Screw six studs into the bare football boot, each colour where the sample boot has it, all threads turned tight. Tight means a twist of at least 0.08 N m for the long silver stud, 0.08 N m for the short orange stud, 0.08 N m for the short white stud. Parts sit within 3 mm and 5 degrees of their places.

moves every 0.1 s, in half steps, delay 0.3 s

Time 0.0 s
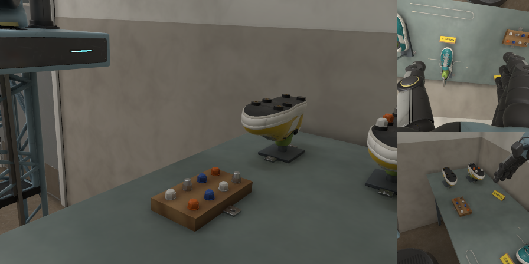C517 R460469299500600500557500582152t500408676i530590678m500590678r470590678e404359391

hold
Ri500503499r500503499
Ri500513494r500513494
Ri500520490r500520490
Ri500528483r500528483
Ri500522485r500522485
Ri500512491r500512491
Ri500506495r500506495
Ri500503497r500503497
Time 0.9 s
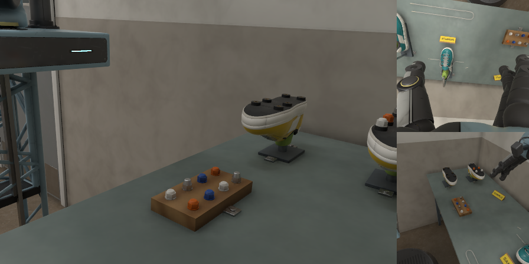C517 R460469299500600500557500582152t500407676i530615665m500590678r470615665e404359391

hold
R501494502t500504500m500497500
R504486505t500507500m500493500
R513484520499496498500t500510500m500490500
R527486540499488498500t500510499m500490499
R540490560500484500500t500510499m500490499
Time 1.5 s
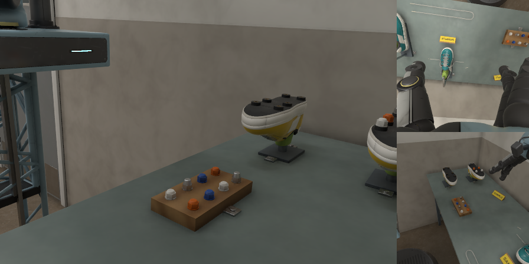C517 R460468299500600500557500582152t500408676i530621660m500589678r470621660e404359392

R547496572500482500500t500508500m500490500
R551508577500480500500t500507500m500490500
R552518579500478500500t500506500m500489500
R550536573502478499500t500507500m500489500
R547552565503480500500t500507500m500489500
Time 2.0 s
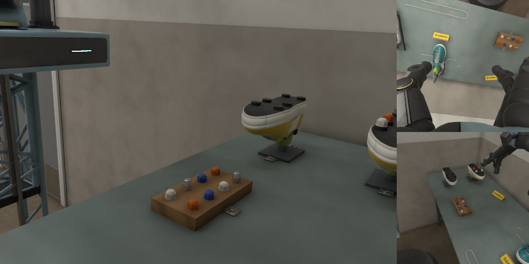C517 R468466311500600499548500588127t500423676i530621660m500573678r470621660e404357399

R540566557502480499500t500508500m500489500
R538574554500480500500t500508500m500488500
R535576554500478500500t500509499m500488497
R535578551502478499500t500509500m500488492
R534578549502480499500t500509500m500489488
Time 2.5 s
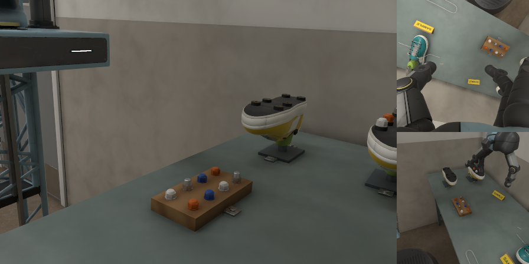C517 R481477329500600500530500595101t500432676i530621660m500557678r470621660e407357402

R533578548499480498500t500509500m500490485
R534578549499480498500t500509500m500490490
R535578551502480499500t500510496m500490494
R535576551502480499500t500510491m500490499
R534578549500478500500t500511486m500494499
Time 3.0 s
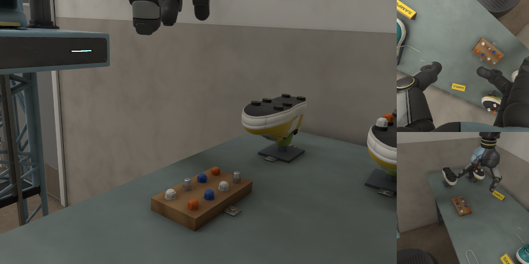C517 R490498343500600500511500599070t500444676i530621660m500537666r470621660e414359395

R534578549499478498500t500511485m500495500
R534578549500480497500t500510490m500497500
R533578551502480499500t500509495
R533578551500480500500t500507499
R535578551499480498500t500506500m500499500
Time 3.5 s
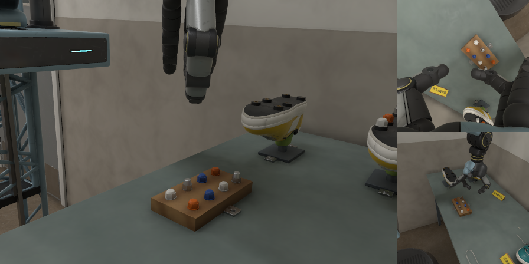C517 R500519356500600500491500600041t500461663i530621660m500525660r470621660e426366385

R535578551499480498500t500505501
R533578548500478500500t500502500m500498499
R530576545502480499500t500504499i500501499m500494498r500501499
R523566535502482499500t500502500i500504497m500501500r500504497
R515554522499486498500t500502499i500503497m500499499r500503497
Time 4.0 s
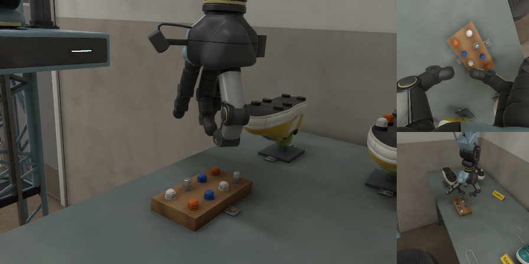C517 R509540370500600500473500596027t500472658i530621660m500523660r470621660e445376379

R507538509499490498500t500501500i500504496m500503501r500504496
R501522504
R500508500
R500502500
hold
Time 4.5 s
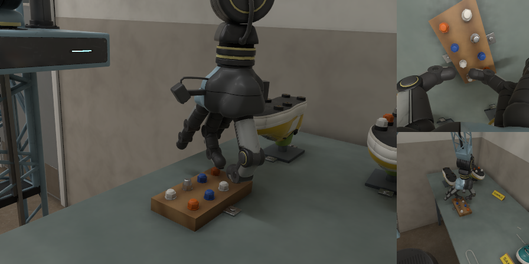C517 R515557377500600500459500591023t500475657i530623658m500521659r470623658e460386377

hold
R499500498
R497508500500496500500
R494516499500494500500t500503499i500498502m500496498r500498502
R497520500t500502500i500500501m500499500r500500501
R500520500500498500500m500498500
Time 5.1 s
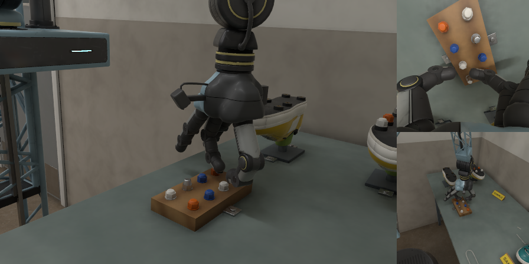C517 R515558377500600500458500591024t500475658i530625657m500522660r470625657e460387377

R500512500t500504499i500496503m500494498r500496503
Rt500502501i500499500m500499501r500499500
Rt500502499i500501499m500496499r500501499
R500500500t500500501i500503497m500502502r500503497
Rt500501500i500506495m500500501r500506495
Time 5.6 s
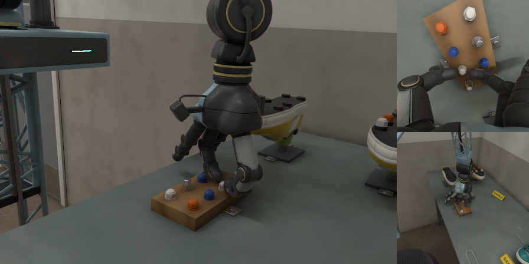C517 R514562377500600500455500589019t500477657i530623659m500519659r470623659e463389376

Rt500504501m500497501
Rt500505500m500495500
Rt500505500m500495500
Rt500504500m500495500
Rt500500499m500498499
